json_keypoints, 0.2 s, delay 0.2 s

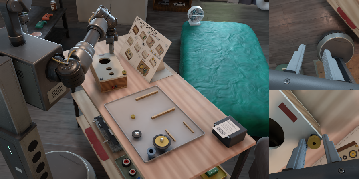R 665 -80 920, 0 0 -100, 92 39 0, 33. L 402 400 1052, 0 0 -100, -3 -100 0, 36. Base. Camera -653 -958 1892, 68 36 -64, 48 -88 1
{"right": {"points": [664.5, -80.3, 1039.9, 640.2, -90.8, 919.9, 689.2, -70.2, 920.0]}, "left": {"points": [401.8, 399.6, 1172.0, 400.8, 371.5, 1052.0, 402.4, 427.8, 1052.1]}, "base": [0.0, 0.0, 0.000]}

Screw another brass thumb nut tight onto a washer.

{"right": {"points": [663.7, -80.6, 1039.8, 645.6, -93.8, 919.7, 682.4, -67.8, 919.8]}, "left": {"points": [401.8, 399.6, 1172.1, 400.8, 371.6, 1052.0, 402.5, 427.9, 1052.1]}}
